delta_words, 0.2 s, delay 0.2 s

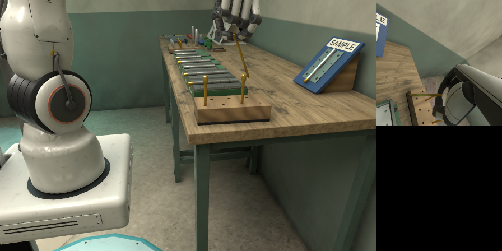R 118 108 720, -1 97 -25, 70 -17 -70, 0, tips 24 51 154, 26 79 156, 9 64 89, -14 61 80, -31 60 72. Base. Camera 1118, -1 43 90, 100 2 0

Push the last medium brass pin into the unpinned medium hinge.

R left 59 down 26 away 60 tipaway 14 cw 11 tipright 22 open 1t502511495i502490494m500500500r500500500l501500500 B500500500
